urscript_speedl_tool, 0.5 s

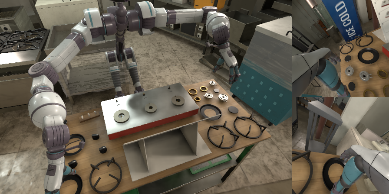R -366 788 250, 0 100 0, -19 0 -98, 114, tips 21 -9 153, 34 125 155, 9 125 154. L 471 660 855, -1 100 1, -56 -1 83, 113, tips 22 8 154, 34 -125 155, 9 -125 154. Base. Camera 817, -2 70 71, 100 2 0

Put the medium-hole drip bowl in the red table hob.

speedl(in_tool([0.000, 0.000, 0.002, 0.00, 0.00, 0.00]), a=5) # right
rq_move(35) # right
set_thumb([-0.001, 0.011, -0.001]) # right
set_index([-0.001, -0.014, -0.001]) # right
set_middle([0.000, -0.015, 0.000]) # right
speedl(in_tool([0.000, 0.000, 0.000, 0.00, 0.00, 0.00]), a=5) # left
rq_move(14) # left
set_thumb([0.000, 0.000, 0.000]) # left
set_index([0.000, 0.000, 0.000]) # left
set_middle([0.000, 0.000, 0.000]) # left
set_base([0.000, 0.000, 0.000])
